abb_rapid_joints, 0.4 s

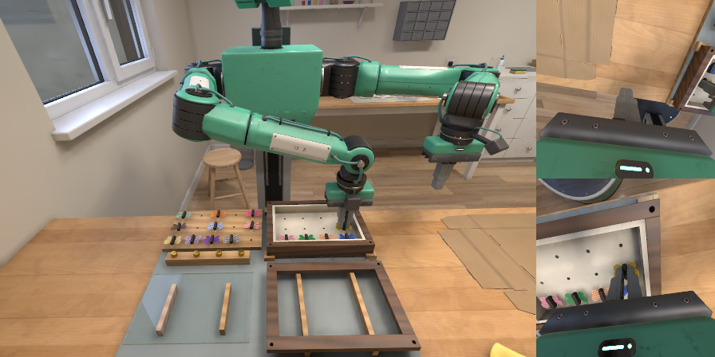R joints 92 -8 -105 80 94 -75 -92, 499 188 50, 0 0 -100, -1 100 0, 7. L joints 86 76 -80 116 -89 95 -139, 488 412 164, 0 0 -100, 1 -100 0, 0. Torso joints 583. Base. Camera 1024 -3 528, -85 -2 -53, 0 100 -3
T_ROB_R: MoveAbsJ [91.9,-8.3,-104.6,80.5,94.1,-75.3,-92.3], vmax, fine, tool0;
T_ROB_R: g_MoveTo 6.9;
T_ROB_L: MoveAbsJ [86.1,75.6,-80.4,115.8,-88.7,95.3,-139.0], vmax, fine, tool0;
T_ROB_L: g_MoveTo 0.0;
Set_torso [582.7];
Set_base [0.0,0.0,0.0];

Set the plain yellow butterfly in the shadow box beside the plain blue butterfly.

T_ROB_R: MoveAbsJ [92.0,-8.7,-104.7,80.3,94.0,-75.6,-92.1], vmax, fine, tool0;
T_ROB_R: g_MoveTo 21.9;
T_ROB_L: g_MoveTo 0.1;
Set_base [0.0,0.2,0.0];
